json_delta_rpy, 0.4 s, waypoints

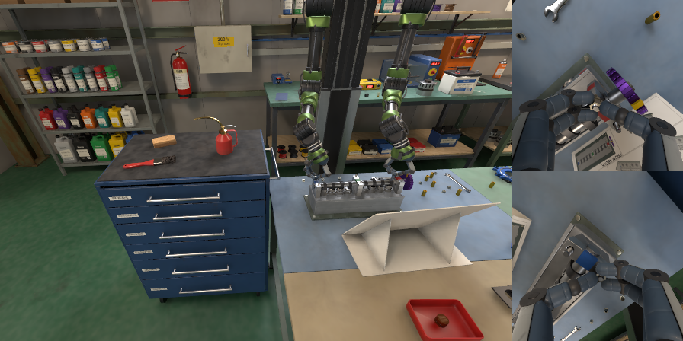R 491 -266 154, 5 5 -100, -71 -70 -7, 0, tips 0 -9 126, 12 7 129, -12 11 129. L 490 105 152, 4 4 -100, 70 71 6, 3, tips 0 11 128, 12 -13 130, -12 -6 129. Base. Camera 1370 -577 802, -83 4 -56, 6 100 -2

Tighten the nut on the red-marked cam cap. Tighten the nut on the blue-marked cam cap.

{"right": {"position": {"x": -1.9, "y": 0.9, "z": 0.8}, "rotation": {"roll": -0.1, "pitch": -0.4, "yaw": -3.9}, "grip": 0.14, "thumb": {"thumb_x": 0.0, "thumb_y": -10.1, "thumb_z": 3.7}, "index": {"index_x": 0.0, "index_y": 11.4, "index_z": 1.4}, "middle": {"middle_x": 0.0, "middle_y": 6.2, "middle_z": 1.3}}, "left": {"position": {"x": 1.2, "y": 0.4, "z": 1.8}, "rotation": {"roll": 0.2, "pitch": -0.4, "yaw": -3.6}, "grip": 0.08, "thumb": {"thumb_x": 0.0, "thumb_y": 4.4, "thumb_z": 0.2}, "index": {"index_x": 0.0, "index_y": -3.7, "index_z": 0.2}, "middle": {"middle_x": 0.0, "middle_y": -5.0, "middle_z": 0.3}}, "base": {"forward": 0.1, "left": 0.0, "turn_left": 0.0}}
